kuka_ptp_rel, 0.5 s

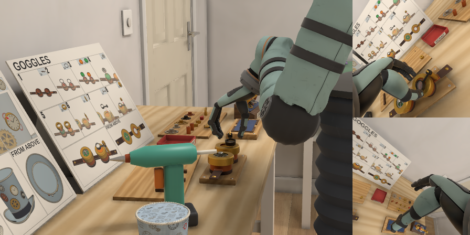R joints 123 43 -92 116 -124 89 -105, 405 1 406, 0 0 -100, 100 0 0, 81, tips 13 -10 103, 18 89 104, 3 90 105. L joints 16 19 -50 117 33 -129 121, 355 97 78, 0 0 -100, -92 -40 0, 32, tips 13 -17 105, 20 -61 105, 5 -61 106. Torso joints 362. Camera -214 1082 374, 57 -79 -22, -81 -58 -3

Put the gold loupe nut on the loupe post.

R: PTP_REL {A1 -0.13, A2 -0.11, A3 -0.07, A4 -0.09, A5 -0.09, A6 -0.08, A7 0.05}
L: PTP_REL {A1 5.36, A2 6.30, A3 0.10, A4 3.59, A5 6.06, A6 6.24, A7 -9.23}
L: GRIP(22.6)
L: SET_thumb({thumb_x 0.4, thumb_y -4.4, thumb_z -0.2})
L: SET_index({index_x 0.0, index_y 3.8, index_z 0.1})
L: SET_middle({middle_x 0.0, middle_y 3.5, middle_z -0.2})
